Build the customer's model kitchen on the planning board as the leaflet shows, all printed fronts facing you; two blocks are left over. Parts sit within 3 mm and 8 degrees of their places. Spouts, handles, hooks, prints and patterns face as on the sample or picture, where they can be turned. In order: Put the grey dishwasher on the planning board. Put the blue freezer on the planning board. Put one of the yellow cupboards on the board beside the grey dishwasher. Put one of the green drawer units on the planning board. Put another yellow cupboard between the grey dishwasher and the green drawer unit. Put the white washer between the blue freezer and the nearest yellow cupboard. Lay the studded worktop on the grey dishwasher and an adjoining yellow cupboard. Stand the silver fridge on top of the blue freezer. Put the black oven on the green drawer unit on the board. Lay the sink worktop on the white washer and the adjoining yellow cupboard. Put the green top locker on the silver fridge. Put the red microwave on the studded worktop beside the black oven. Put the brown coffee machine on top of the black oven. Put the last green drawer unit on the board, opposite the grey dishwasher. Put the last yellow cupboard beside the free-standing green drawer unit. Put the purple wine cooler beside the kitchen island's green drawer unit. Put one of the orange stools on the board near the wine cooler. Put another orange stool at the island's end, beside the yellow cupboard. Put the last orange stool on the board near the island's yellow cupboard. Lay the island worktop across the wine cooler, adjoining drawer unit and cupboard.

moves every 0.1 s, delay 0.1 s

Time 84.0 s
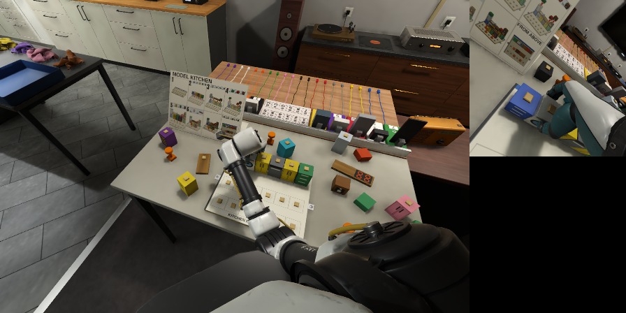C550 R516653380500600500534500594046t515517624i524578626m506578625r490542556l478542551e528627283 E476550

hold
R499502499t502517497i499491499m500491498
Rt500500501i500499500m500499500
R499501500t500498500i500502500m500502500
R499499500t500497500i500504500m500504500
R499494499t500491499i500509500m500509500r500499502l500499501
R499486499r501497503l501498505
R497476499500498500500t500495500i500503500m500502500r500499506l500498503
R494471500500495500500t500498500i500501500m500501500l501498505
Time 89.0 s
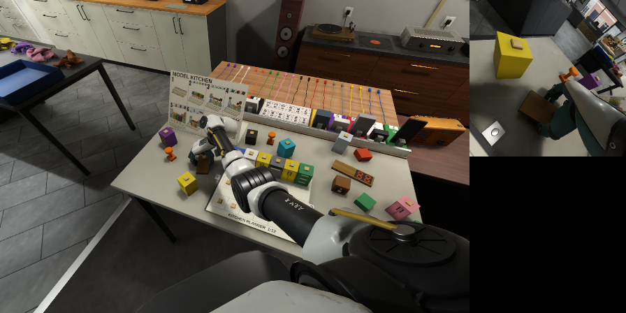C550 R465668383500600500400500501051t515513624i524579626m506579625r490540566l479539560e513603312 E476550

Rt501514499i499496499m500495499r500500498l500500498
Rt502526495i499490498m500488497r500500497l501500497
Rt503535491i498484497m499484496
Rr500500497l501501497
Ri499482497m499483496r500500497
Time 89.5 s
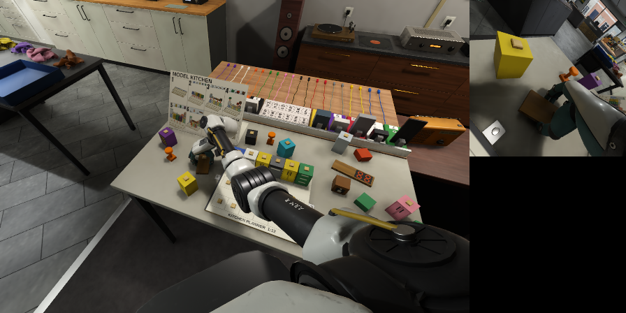C550 R465668383500600500400500501047t515516624i524578625m506578625r490540564l479539557e513603312 E476550

Rt502533491r500500497l500500498
Rm500483495r500500497l500500498
hold
R501498498r500501497l500501498
R503491497500502500500
R508481498500505500500r500501498l500501498
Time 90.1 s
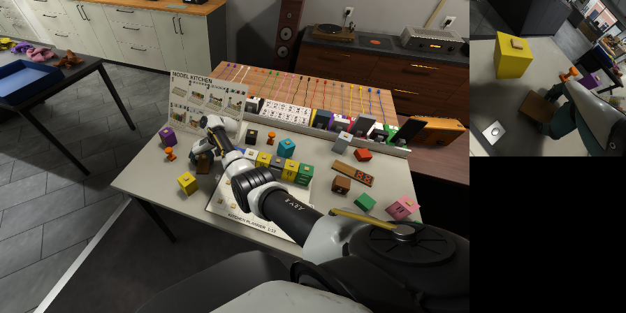C550 R465667382500600500400500501047t515516624i524578625m506578625r490540559l479540553e513605311 E476550

R514470496500510500500
R522463495500515500500i498483497r500501498l500501498
R529459493500519500500
R535460492500522500500
R539460492500526500500r499502499
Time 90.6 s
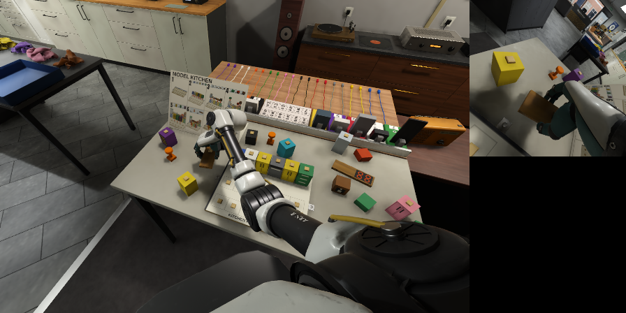C550 R474652381500600500402500521047t515516624i524578625m506578625r490542556l478542551e520614303 E476550

R542467491499528500500
R544477491499529500500
R546488491500530500500
R546496491500530499500
R546499490500531499500
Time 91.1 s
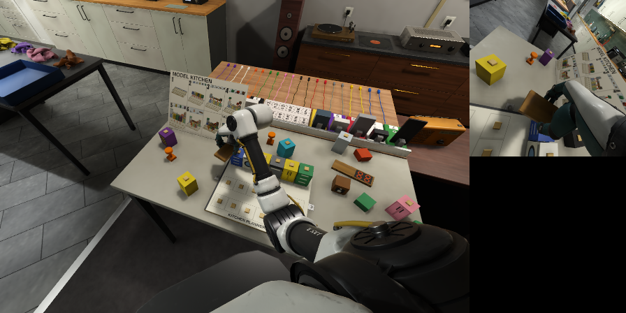C550 R498638377499600500427499568047t515516624i524578625m506578625r490543555l478542551e539624292 E476550

R546501490500531500500
R546501491500531500500
R546501491500530500500
R546500491500530500500
R546501491499531499500
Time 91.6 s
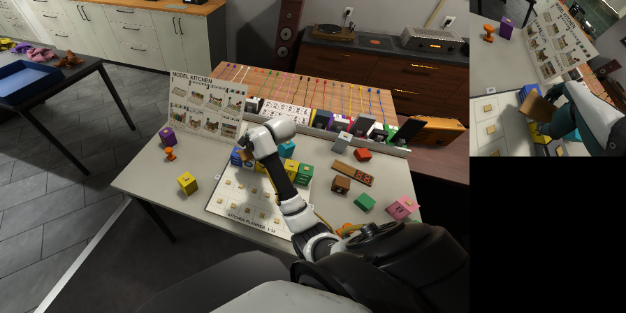C550 R520638373499600501467499595047t515516624i524578625m506578625r490543555l478542551e553627284 E476550

R544501492499530499500
R543501492500530500500
R539503492500527500500
R531506493500521499500
R521509496500514499500
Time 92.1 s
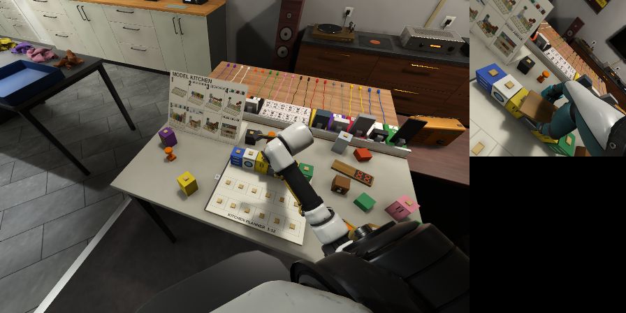C550 R544638369499600501522500597047t515516624i524578625m506578625r490543555l478542551e572623278 E476550

R511510498500508500500
R504508499
hold
hold
hold
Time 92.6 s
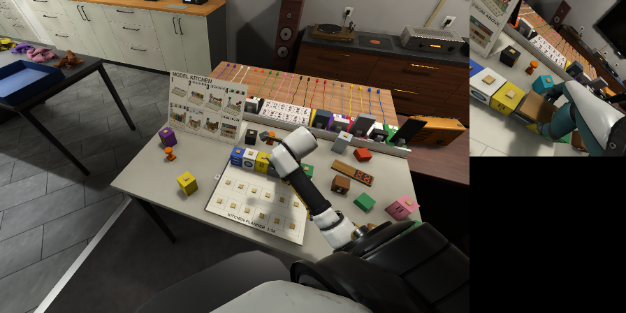C550 R549641368499600501532499595047t515516624i524578625m506578625r490543555l478542551e574623277 E476550

R498504501499501499500
R497506501499502499500
R497506501
R499505501
R499505501
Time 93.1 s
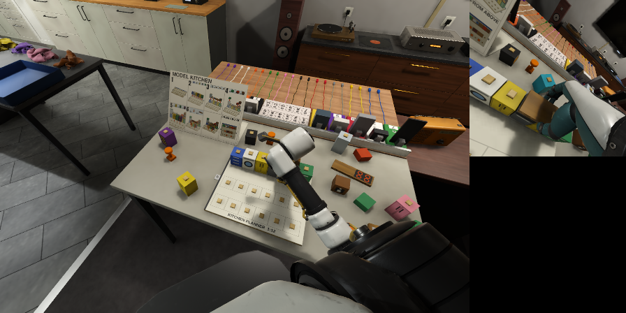C550 R548643369500600500534500594047t515516624i524578625m506578625r490543555l478542551e571624277 E476550

R499507500
R499507499
R499507499
R499505500
hold
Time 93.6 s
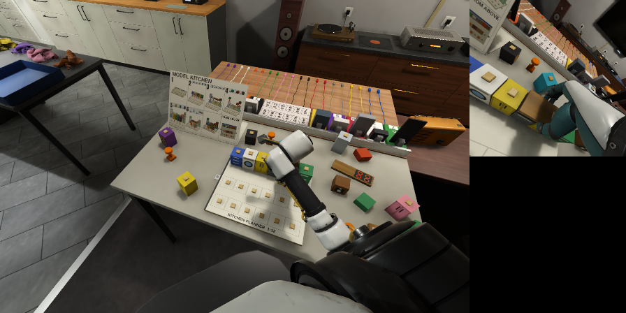C550 R548645369500600500534500594047t515516624i524578625m506578625r490543555l478542551e571625276 E476550

Rt504534491
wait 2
Rt502518497i499491499m500491498
R499502500t499500500i500499500m500499500
R499501500t500498500i500502500m500502500
R498500500t500496500i500504500m500504500
R499495500t500491500i500509500m500509500r500499502l500499501
R500489501i500508500m500508500r501496503l501497503
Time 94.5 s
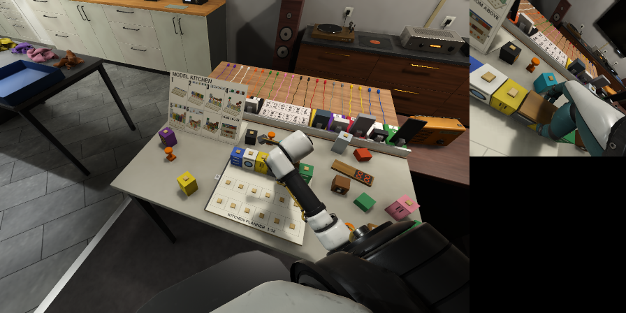C550 R548645369500600500534500594054t515512624i524581625m506581625r490543555l478542551e571624276 E476550

R507481504500501500500t500496500i500504500m500504500r500499505l501498505
R514478508500502500500r500499504
R526482514500503500500t500502500r500500507l500500502
R535492519500503500500r500499505l500501503
R543499523500504500500r500500504
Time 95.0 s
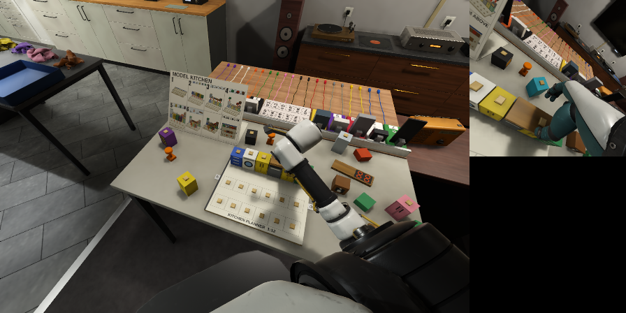C550 R556637373500600500537500593065t515506624i524587626m506587625r490540563l478539556e586614283 E476550

R547501525500505500500l500500503
R549502525500505500500r500500501
R549502526501505500500
R549503526501505500500
R548503526501505500500
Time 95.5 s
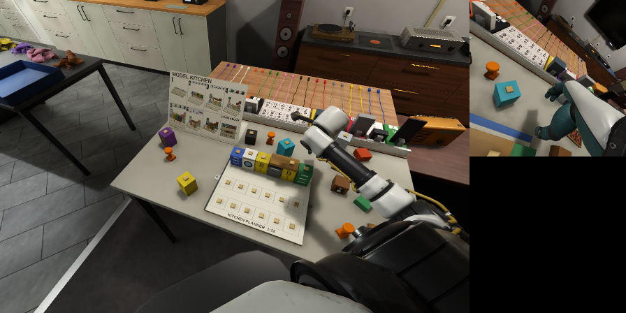C550 R581637386500600500544500590065t515507625i524587626m506587625r490540566l478539559e600596289 E476550

R549503526500505499500
R549503526500505499500
R549504526500505499500
R548504525501505499500
R543503523501504499500
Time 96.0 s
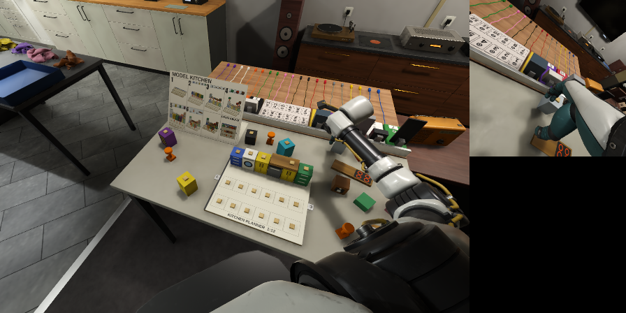C550 R606638400500600499552501586065t515507625i524587626m506587625r490540566l478539559e595595299 E476550

R536503520500503499500
R524503514500502499500
R513503508
R505502503500501499500
hold
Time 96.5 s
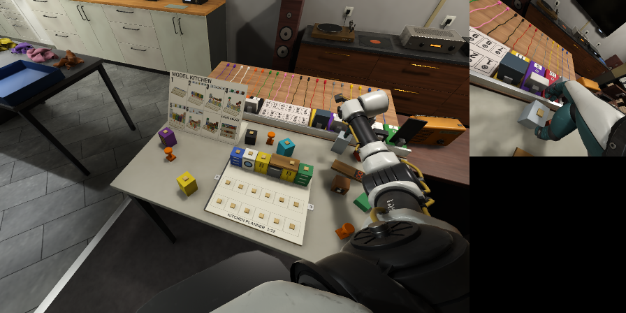C550 R620639407500600500555501583065t515507625i524587626m506587625r490540566l478539559e588593308 E476550

hold
hold
R498507499
R498513498
R498521498
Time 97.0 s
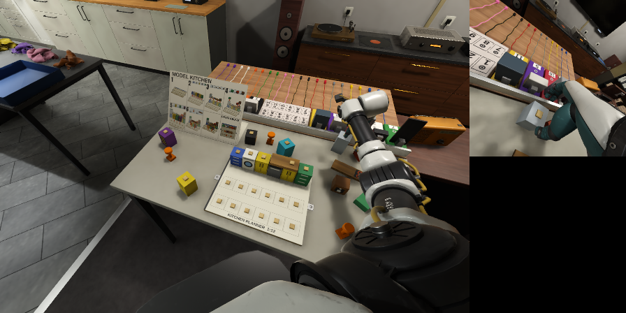C550 R621640408500600500556500583065t515507625i524587626m506587625r490540566l478539559e586593309 E476550

R499524499
R498524500
R498520500t500504500i500496500m500496500
R498513499t501508500r500500499l501500500
R499507499t500504500r499500500l501500501
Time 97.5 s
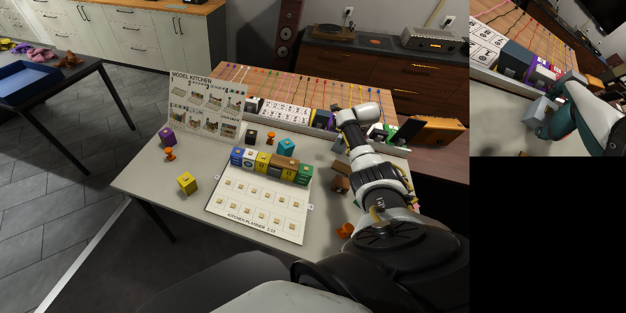C550 R621651408500600499556500583063t515508625i524586626m506586625r490540566l478539559e582596311 E476550

Rt500509499i499495499m500495499r500500499l501500500
R499501499t500499500i500499500m500499500r500500501
hold
Rt500504500i500497500m500498500r500501500
Rt501519497i499490499m500491499r500500497l500500498
Rt502531493i499484498m499486497
